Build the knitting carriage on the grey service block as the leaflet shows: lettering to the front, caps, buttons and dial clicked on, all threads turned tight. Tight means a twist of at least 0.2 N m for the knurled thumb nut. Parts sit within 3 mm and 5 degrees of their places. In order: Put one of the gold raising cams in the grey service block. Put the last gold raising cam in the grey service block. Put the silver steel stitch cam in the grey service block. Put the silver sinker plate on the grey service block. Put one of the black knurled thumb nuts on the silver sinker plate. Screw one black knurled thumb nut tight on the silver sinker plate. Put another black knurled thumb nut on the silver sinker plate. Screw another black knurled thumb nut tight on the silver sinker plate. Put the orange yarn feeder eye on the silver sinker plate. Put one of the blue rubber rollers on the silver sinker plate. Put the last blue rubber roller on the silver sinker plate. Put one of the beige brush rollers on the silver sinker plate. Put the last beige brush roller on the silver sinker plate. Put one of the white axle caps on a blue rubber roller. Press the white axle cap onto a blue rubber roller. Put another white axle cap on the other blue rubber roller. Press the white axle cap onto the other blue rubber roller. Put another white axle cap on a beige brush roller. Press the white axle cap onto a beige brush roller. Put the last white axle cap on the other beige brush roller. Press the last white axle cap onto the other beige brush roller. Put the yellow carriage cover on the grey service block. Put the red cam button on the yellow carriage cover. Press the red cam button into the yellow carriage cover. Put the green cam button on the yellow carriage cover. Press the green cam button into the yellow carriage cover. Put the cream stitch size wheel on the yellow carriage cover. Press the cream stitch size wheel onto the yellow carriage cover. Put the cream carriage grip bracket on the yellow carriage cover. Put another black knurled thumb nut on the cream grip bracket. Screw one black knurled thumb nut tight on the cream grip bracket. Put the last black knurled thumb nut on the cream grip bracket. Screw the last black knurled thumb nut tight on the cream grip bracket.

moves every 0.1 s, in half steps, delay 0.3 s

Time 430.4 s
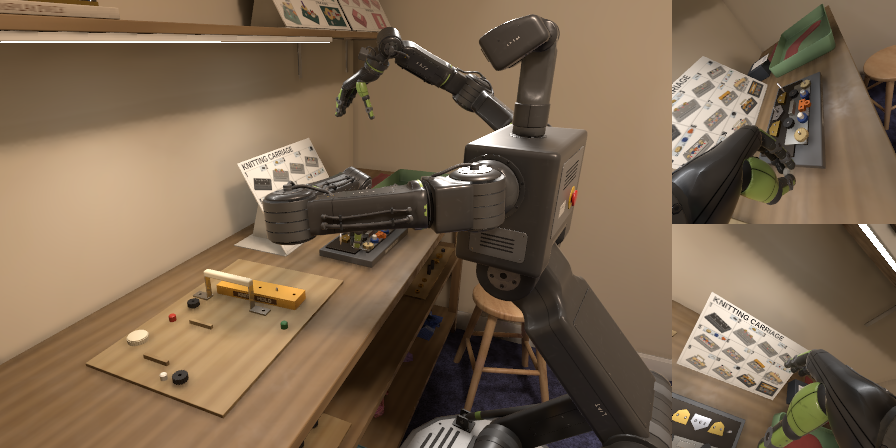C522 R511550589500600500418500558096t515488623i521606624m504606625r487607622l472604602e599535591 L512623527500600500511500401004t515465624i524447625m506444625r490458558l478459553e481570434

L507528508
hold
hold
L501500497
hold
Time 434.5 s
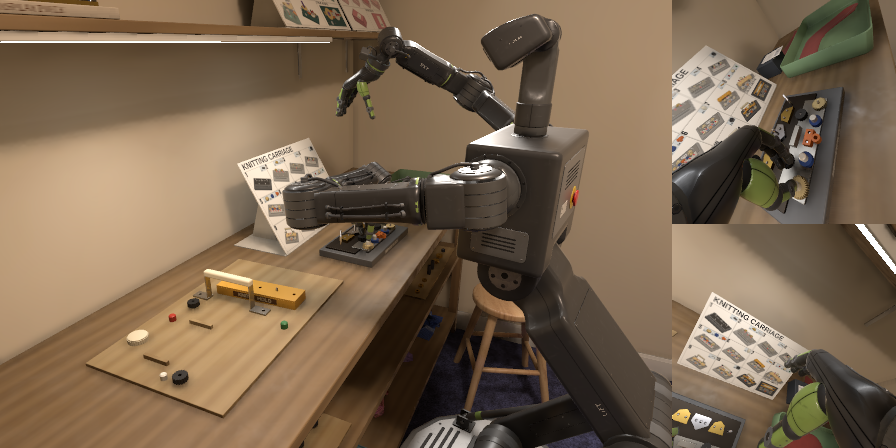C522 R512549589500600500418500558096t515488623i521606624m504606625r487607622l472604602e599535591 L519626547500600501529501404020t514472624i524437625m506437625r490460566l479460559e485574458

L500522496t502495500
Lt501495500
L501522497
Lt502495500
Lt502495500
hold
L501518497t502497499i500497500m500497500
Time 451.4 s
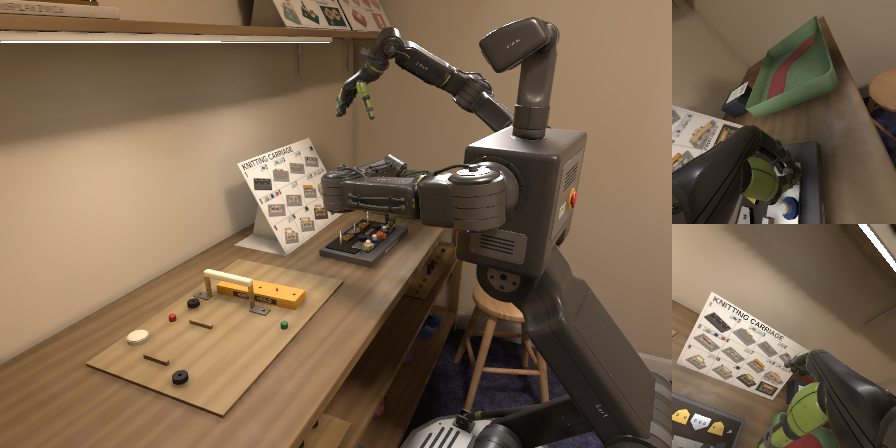C522 R512550589500600500418500558096t515488623i521606624m504606625r487607622l472604602e598536591 L540629578500600500503500400004t515464625i524446625m506444625r490457558l479459552e503576487

Lt500503500i500497500m500496500
Lt500505499i500494500m500494500
L499496498t499506499i500491500m500493500r500502503l500500502
L499486498t499503499i500491500m500495500r500502504l500501503
L500476500r500500504
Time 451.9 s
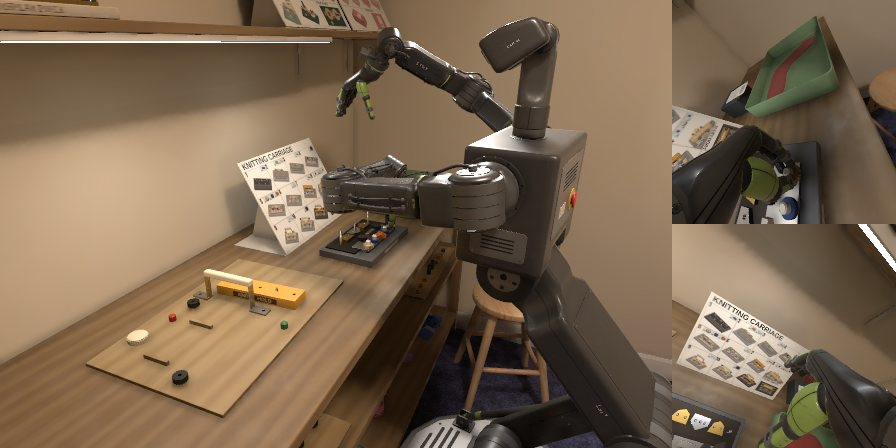C522 R512550589500600500418500558096t515488623i521606624m504606625r487607622l472604602e598536591 L540629578500600500503500400007t516466625i524445625m506443625r490457558l479459552e503577486

L502478508t500499500i500499500r500500504
L501486518i500502500l500500502
L500496521m500501500
L500504516r500500502l500500502
L499508507l500500502
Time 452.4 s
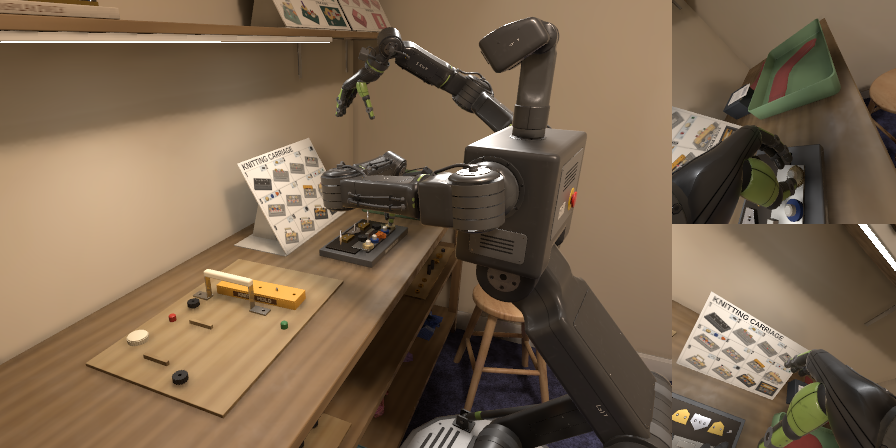C522 R512550589500600500418500558096t515488623i521606624m504606625r487607622l472604602e598536591 L540626579500600500503500400020t515470624i524435625m506436625r490459562l479460555e503575487

L500514500r500501501
L501520497r500501501
L499522498t500497500l500500501
L497524499t501496500
Lt501496500l501501501
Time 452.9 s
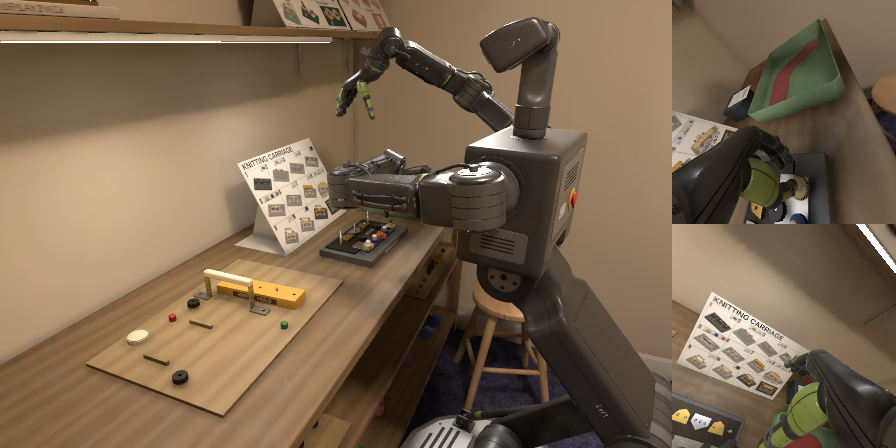C522 R512549589500600500418500558096t515488623i521606624m504606625r487607622l472604602e598536591 L540626583500600500503500400020t515472624i524437625m506437625r490459565l478460558e506575490

Lt501495500
L497524495
Lt501494499
L498524497t501494499
hold
Lt501495500
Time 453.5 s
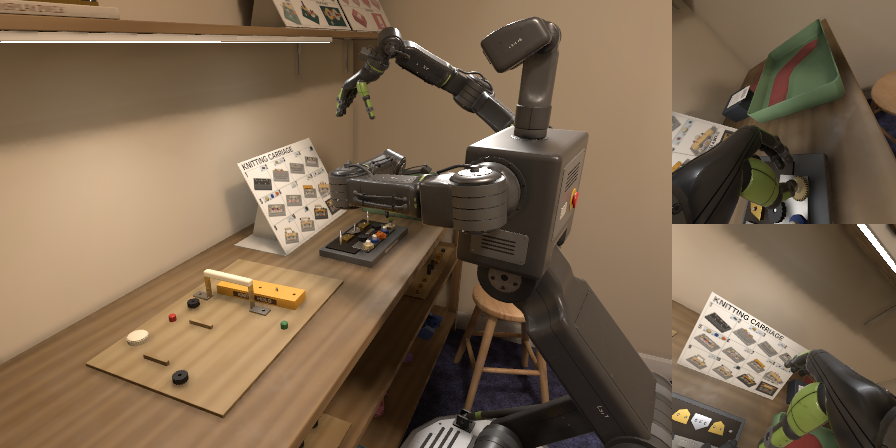C522 R512550589500600500418500558096t515488623i521606624m504606625r487607622l472604602e598536591 L540626583500600500503500400020t514472625i524437625m506437625r490460566l479461560e507576490

L498522497
Lt501499501
Lt500505501
Lt499508502
L500500491t499510502
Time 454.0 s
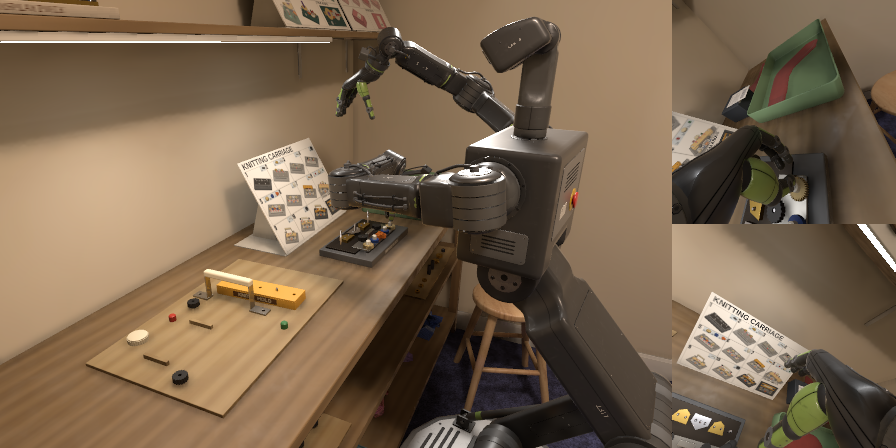C522 R512550589500600500418500558096t515488623i521606624m504606625r487607622l472604602e598536591 L540628583500600500503500400010t516462623i524437625m506437625r490460566l479461560e507576490

L500494491t498511502
L498486492t498513502e496490497
L498480492t497515503e496482500
L499480494t497514502
L500488496t497512502
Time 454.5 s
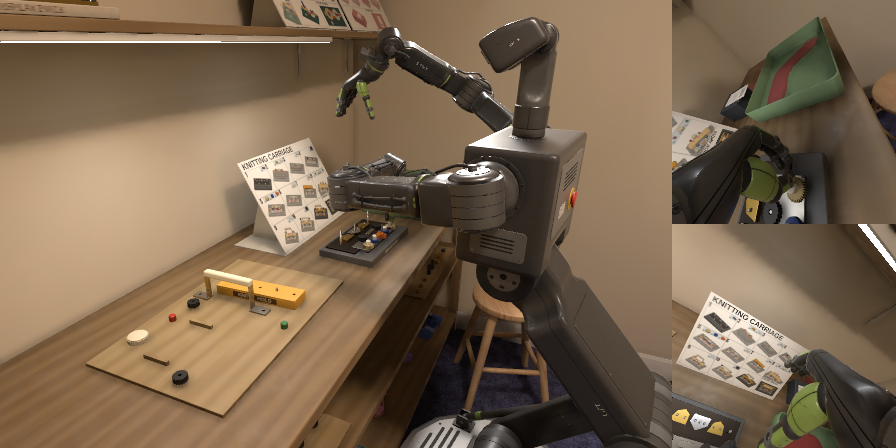C522 R512550589500600500418500558096t515488623i521606624m504606625r487607622l472604602e598536591 L540629583500600500503500400009t517461623i524437625m506437625r490460566l479461560e506577490

Lt499502500
Lt501495499
L501498497t501493499
Lt501497499i500498500m500498500
hold
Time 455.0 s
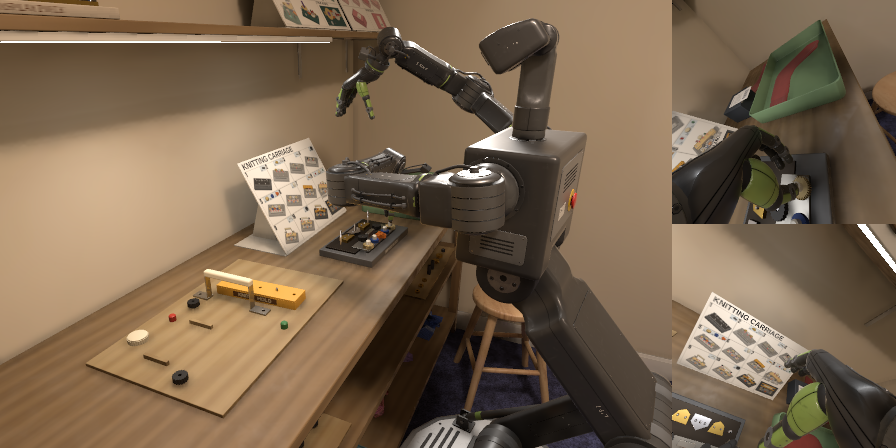C522 R512550589500600500418500558096t515488623i521606624m504606625r487607622l472604602e598536590 L540625583500600500503500400025t514477625i524437625m506437625r490460566l479461560e506574490

L499496498
hold
hold
hold
hold
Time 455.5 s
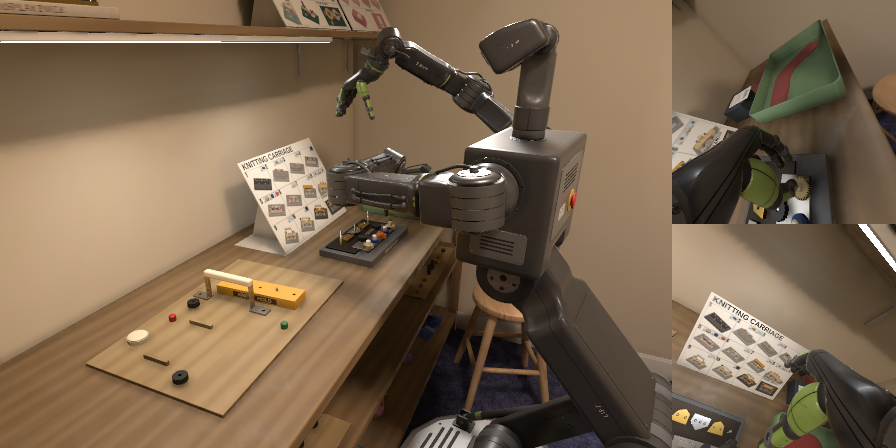C522 R512550589500600500418500558096t515488623i521606624m504606625r487607622l472604602e598536591 L539625583500600500503500400022t515472624i524435625m506435625r490460566l479461560e506574490

hold
L501504497
L501508497
L501510497
L502512499
L501516497t500499500
L499522498
Lt501499501
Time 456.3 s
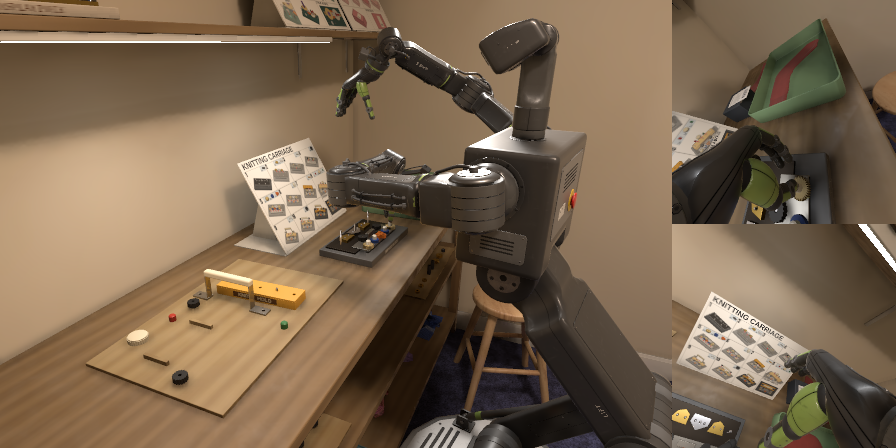C522 R512550589500600500418500558096t515488623i521606624m504606625r487607622l472604602e598536591 L539626583500600500503500400022t515472624i524435625m506435625r490460566l479461560e506575490

L497522499
Lt502498501
L497522495
hold
L500522496t502497500
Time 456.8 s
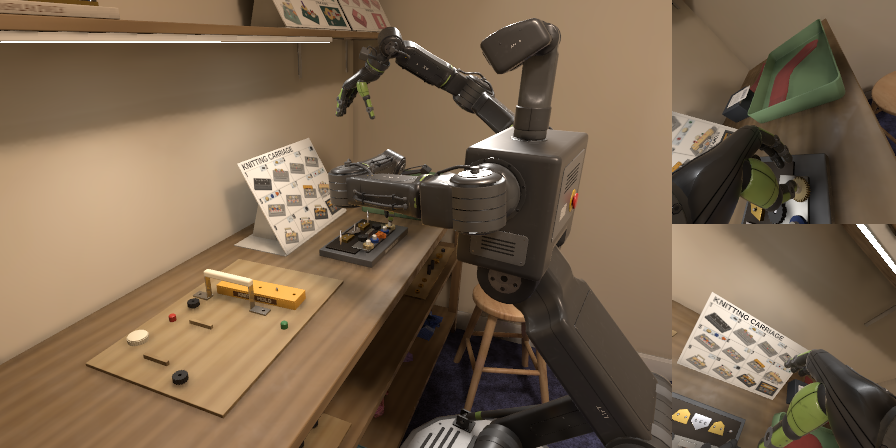C522 R512550589500600500418500558096t515488623i521606624m504606625r487607622l472604602e598536591 L540626583500600500503500400023t514473624i524435625m506435625r490460566l479461560e507575491

hold
hold
L499514498t503504500i500493500m500493500
L498506497t503518500i500482500m500481500
L498498497t503530500i500476500m500476500
L499486494t503533499
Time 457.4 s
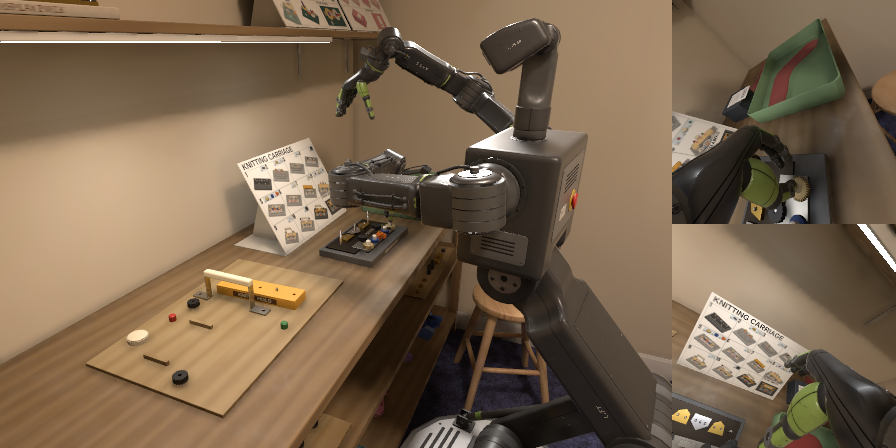C522 R512550589500600500418500558096t515488623i521606624m504606625r487607622l472604602e598536591 L540626583500600500503500400022t514472624i524435625m506435625r490460566l479461560e507575491

L491460484t499515499
L481446470502502499500t498500500
L458462441502506499500t498494500
L437488412500510500500e433494416
L425498398500512500500e432496398
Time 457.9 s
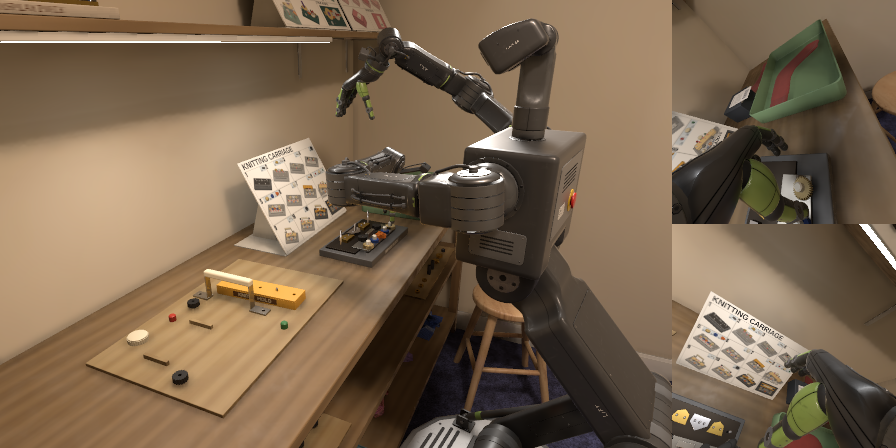C522 R512550590500600500418500558096t515488623i521606624m504606625r487607622l472604602e598536591 L539623582500600500503500400077t517503624i524411625m506411625r490460566l479461560e505573489

L424498396500512500500
L425498398500512500500
L428504396497512499500
L426498397497512499500
L425498398500512500500
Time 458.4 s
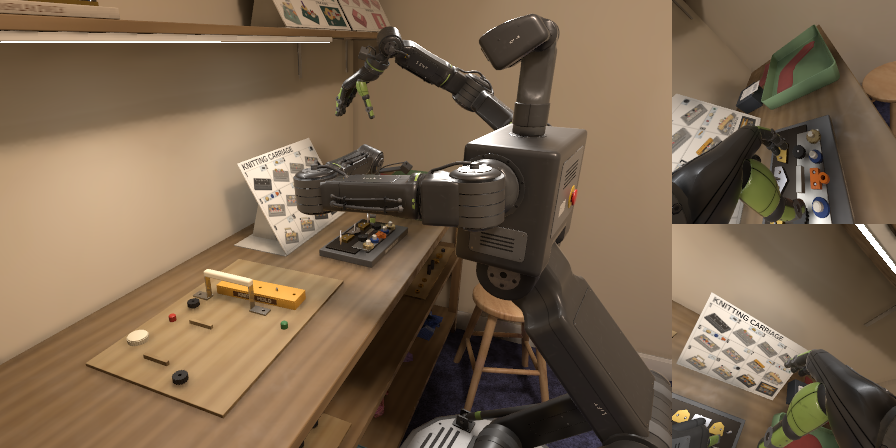C522 R511549589500600500418500558096t515488623i521606624m504606625r487607622l472604602e599535591 L522618561499600501495501400072t515497624i524410625m506410625r490460566l479461560e488571466

L425500398500512500500
L424500396497510499500
L425498398498510501500e504496397
L426498400500512500500e511496405
L426498400500512500500e517496411
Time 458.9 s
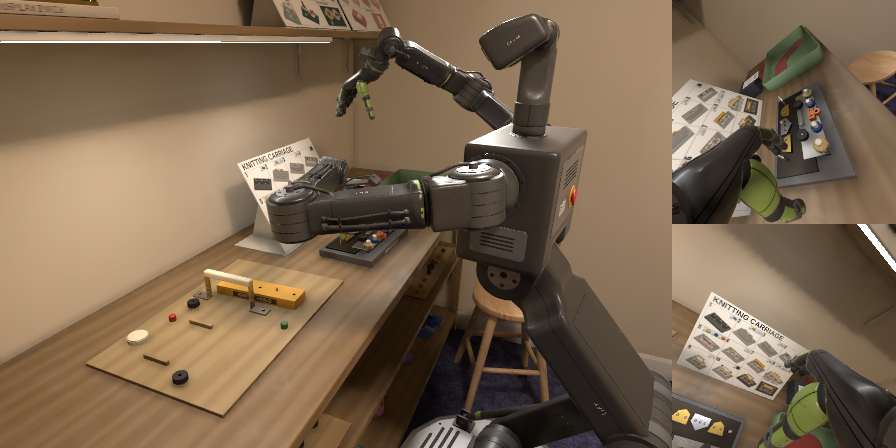C522 R512550589500600500418500558096t515488623i521606624m504606625r487607622l472604602e599535591 L502619533499600501483501401072t515497624i524410625m506410625r490460566l479461560e481572435

L426498400498510501500
L426500400498510501500
L427500401498512501500
L429504405498512501500
L435512413498510501500
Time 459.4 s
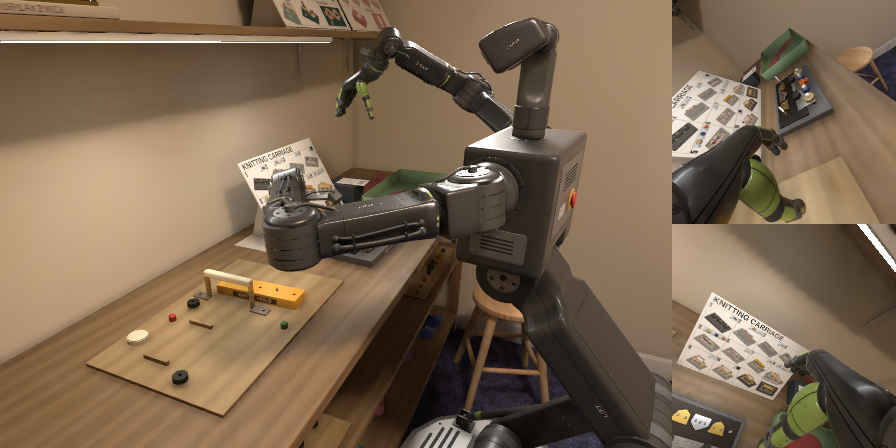C522 R511550589500600500418500558096t515488623i521606624m504606625r487607622l472604602e598536591 L481619506499600501474501404072t515497624i524410625m506410625r490460566l479461560e484572409

L462532444500506500500
L488548479
L500536496498502501500
hold
L503498501
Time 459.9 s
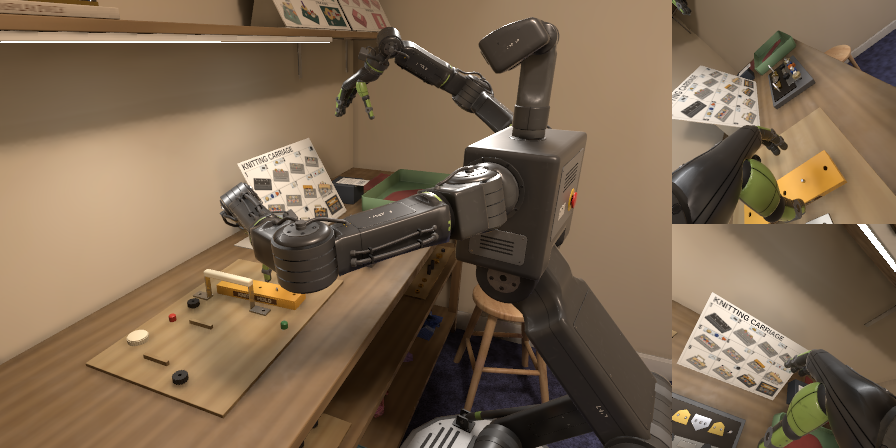C522 R511550589500600500418500558096t515488623i521606624m504606625r487607622l472604602e598536591 L463622483499600502465501406072t515497624i524410625m506410625r490460566l479461560e490573396

hold
L503498501
hold
L504498503
L504498503
L504498503
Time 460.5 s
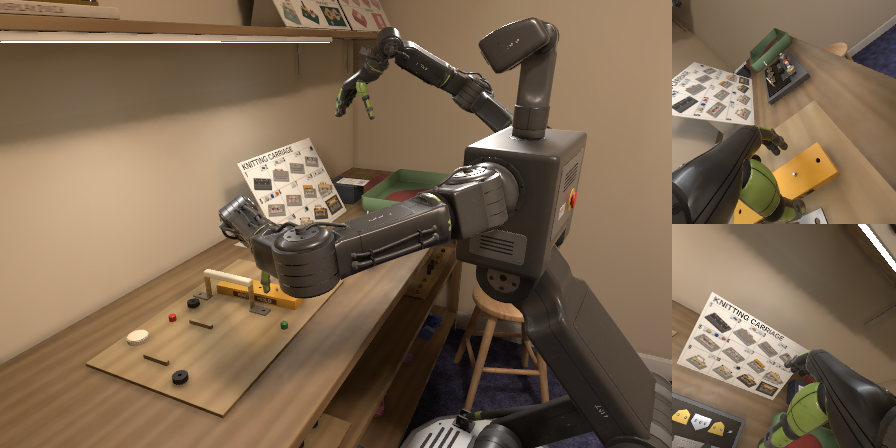C522 R511550589500600500418500558096t515488623i521606624m504606625r487607622l472604602e598536591 L463627482499600501464501407072t515497624i524410625m506410625r490460566l479461560e490575396

hold
hold
hold
L504508500499500498500e497494504
L509518500498502497500e499500503
L509522500
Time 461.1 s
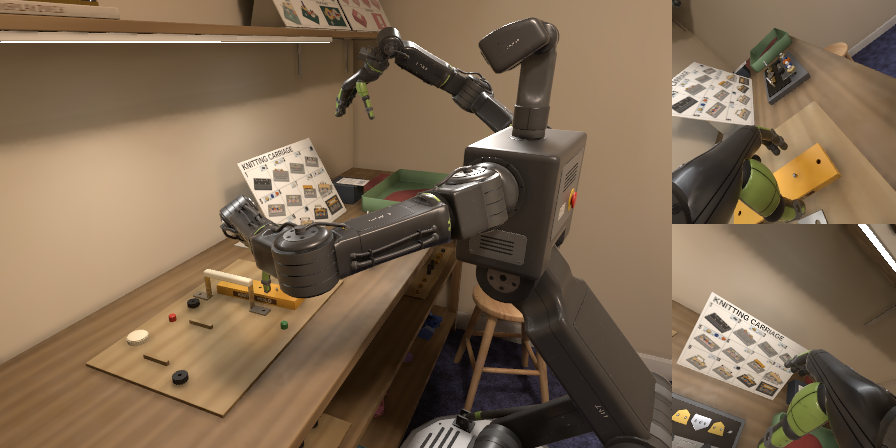C522 R511550589500600500418500558096t515488623i521606624m504606625r487607622l472604602e598536591 L463627483499600501464501407072t515497624i524410625m506410625r490460566l479461560e490575397

L506526499
L502522499
L502518499
L503508501
L503502501
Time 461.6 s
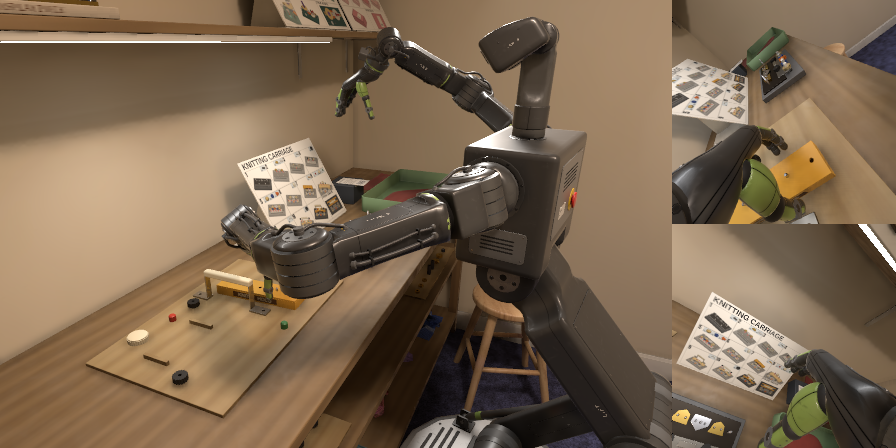C522 R511550589500600500418500558096t515488623i521606624m504606625r487607622l472604602e598536591 L464633483501600500463500407072t515497624i524410625m506410625r490460566l479461560e489576397

hold
hold
Lt500493500i500506500m500505500
hold
Lt500493500i500506500m500505500
Lt500494500i500506500m500505500
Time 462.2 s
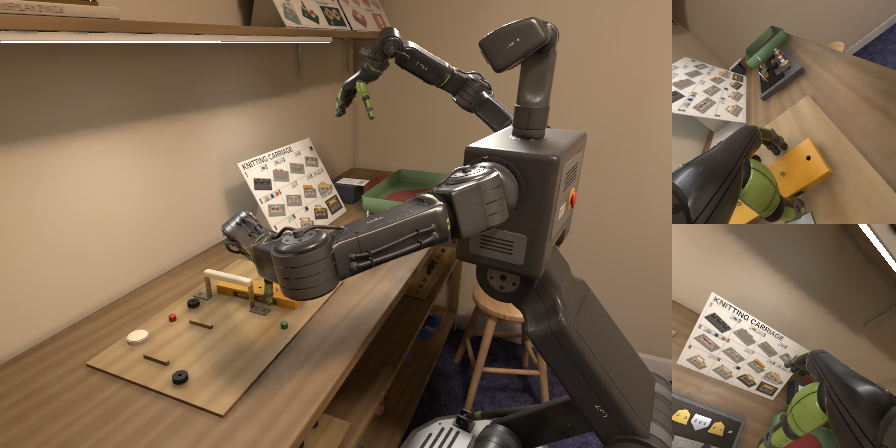C522 R511550589500600500418500558096t515488623i521606624m504606625r487607622l472604602e598536591 L464635483501600500463500407072t515497624i524410625m506410625r490460566l479461560e489577398

Li500506500m500505500
Lt499495500i500506500m500505500
Lt499500500i500500501m500505500
Li500499500m500505500
Lt500496500i500502500m500501500
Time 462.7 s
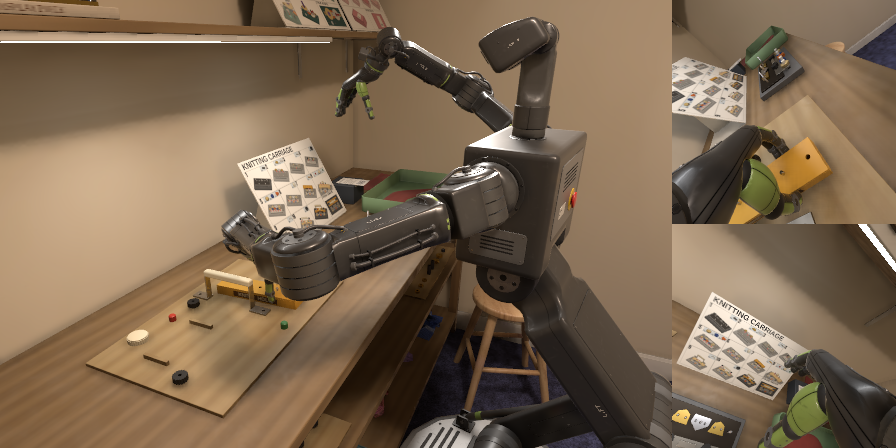C522 R511550589500600500418500558096t515488623i521606624m504606625r487607622l472604602e598536591 L464635483501600500463500407054t515488624i524419625m506418625r490460566l479461560e489577398

Lt501489499i499505499m500503499r500499498l500500498
Lt501483499i499508500m500505499r500500497
Li499507499m500506498l501500497
Lt501484498i499509499m500508498r500500497
Lt501485498r500500497l501500497
hold
Lr499500497l500500498
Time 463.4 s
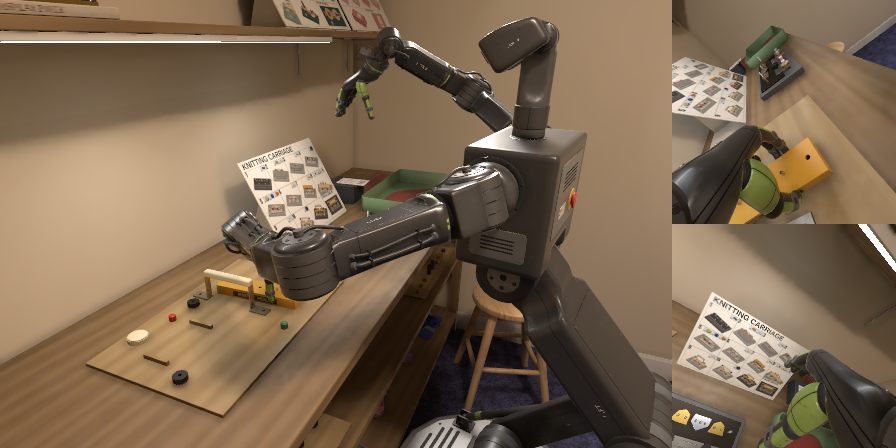C522 R511550589500600500418500558096t515488623i521606624m504606625r487607622l472604602e598536591 L464635483501600500463500407051t515487624i524420625m506420625r491460563l479461557e490577398

Ll500500498
Lr500500497l500500498
L507496508
L509496516i500508499r500499498l500499498
L512496521
L512496521
L512496521t500485498r500499499l500499499
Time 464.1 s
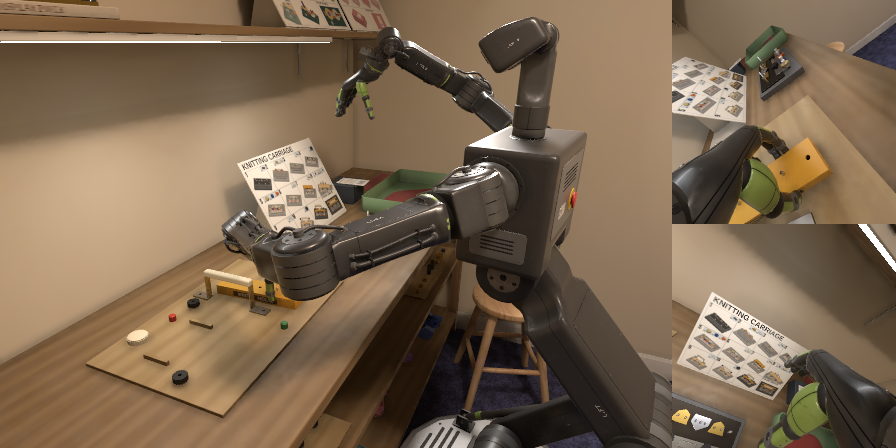C522 R511550589500600500418500558096t515488623i521606624m504606625r487607622l472604602e598536591 L464635483501600500463500407051t515487624i523421625m506421625r491460558l479461553e489577398

L511496519
hold
L504498503m500507499r499498499l500499500
hold
hold
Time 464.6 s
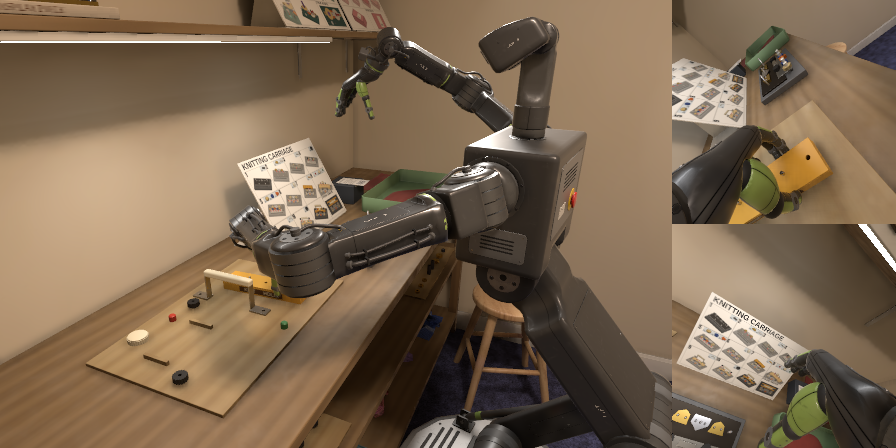C522 R511550589500600500418500558096t515488623i521606624m504606625r487607622l472604602e598536591 L467635489501600500463500407051t515487624i524421625m506421625r490459557l478459551e488577401

Lt501488499i499506500m500506499
Lt500496500i500502500m500502500
Lt500501500i500499500m500499500r500501500
Lt500503500i500497500m500497500
Lt500505500i500495500m500495500
Lt500510500i500490500m500490500r500500503l500501501
Lt500508500i500492500m500492500r500501504l501502505
Lt500504500r500501507l500502504
Lr500501506l501502504
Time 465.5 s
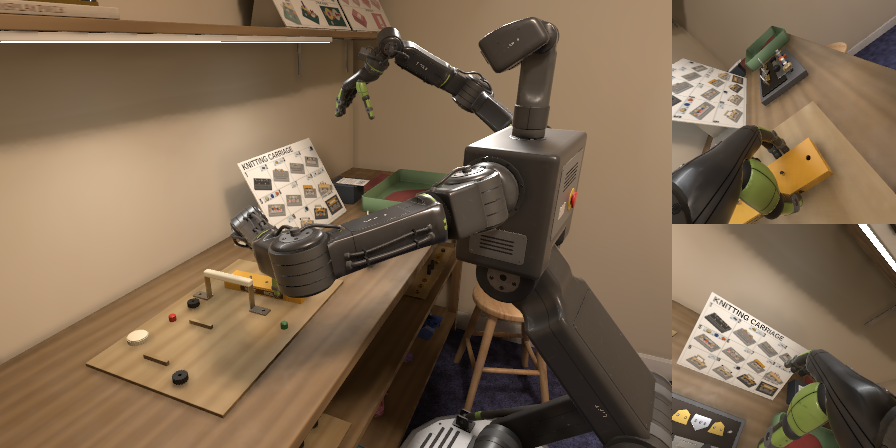C522 R511550589500600500418500558096t515488623i521606624m504606625r487607622l472604602e598536591 L467635489501600500463500407057t515490624i524417626m506417626r490458556l478458551e488578401

Ll501501504
L501492502r500500502l501500504
L493470504r500500502
L480450509
L452458520e484488537
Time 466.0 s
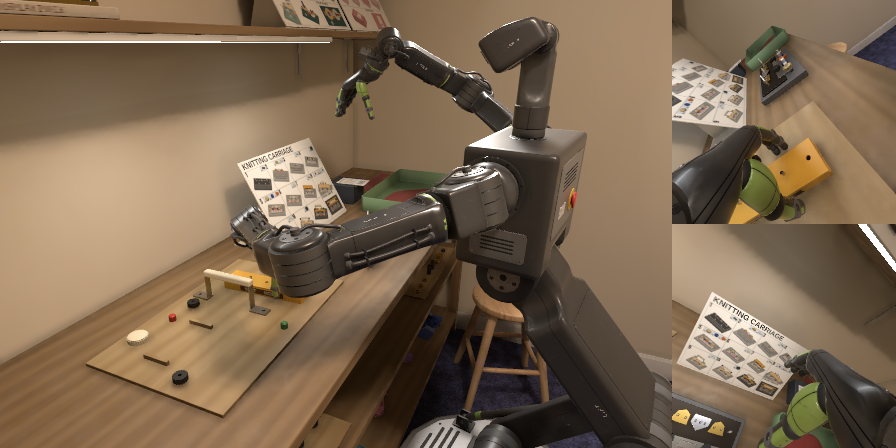C522 R511550589500600500418500558096t515488623i521606624m504606625r487607622l472604602e598536591 L467635489501600500463500407072t515497624i524410626m506410626r490460564l479461557e488578401

L435480527e480496555
L455494518e485498543
L485496506e495502516
L502498499501500502500e499504503
hold
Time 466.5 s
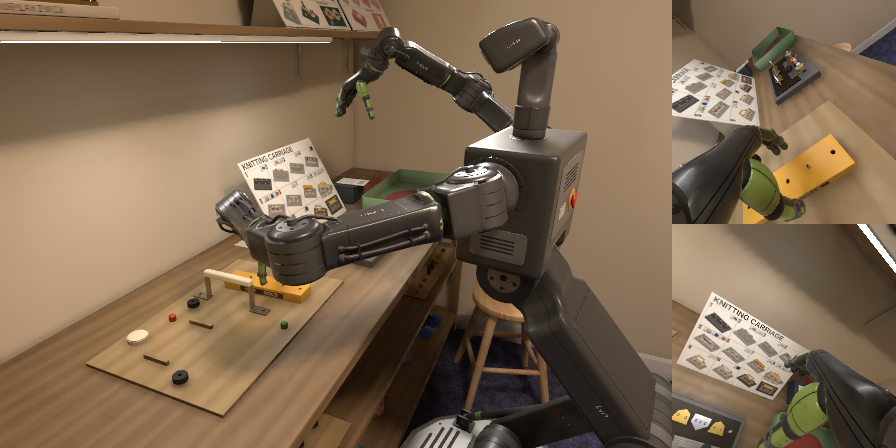C522 R511550589500600500418500558096t515488623i521606624m504606625r487607622l472604602e598536591 L458627493501600500463501407072t515497624i524410626m506410626r490459566l479461559e485576408

hold
L502508499
L502520499501502502500
L503526498
L504524500
